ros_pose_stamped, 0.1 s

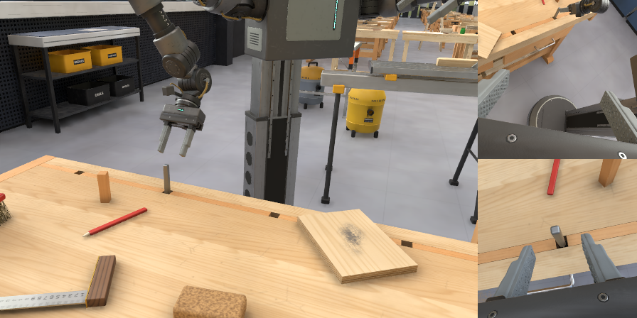R 329 -543 108, 46 -46 -76, -71 -71 0, 56. L 482 73 465, -21 -74 -63, -97 8 23, 110. Camera 1286 -767 485, -85 37 -38, 39 92 2
right_pose: {position: {x: 0.3289, y: -0.5430, z: 0.1081}, orientation: {x: 0.868, y: -0.357, z: 0.319, w: 0.133}}
right_gripper: {position: 0.0560}
left_pose: {position: {x: 0.4824, y: 0.0725, z: 0.4646}, orientation: {x: 0.648, y: -0.630, z: 0.204, w: 0.377}}
left_gripper: {position: 0.1100}

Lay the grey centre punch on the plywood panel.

right_pose: {position: {x: 0.3428, y: -0.5562, z: 0.0851}, orientation: {x: 0.872, y: -0.360, z: 0.307, w: 0.127}}
right_gripper: {position: 0.0340}
left_pose: {position: {x: 0.4824, y: 0.0716, z: 0.4646}, orientation: {x: 0.648, y: -0.630, z: 0.203, w: 0.376}}
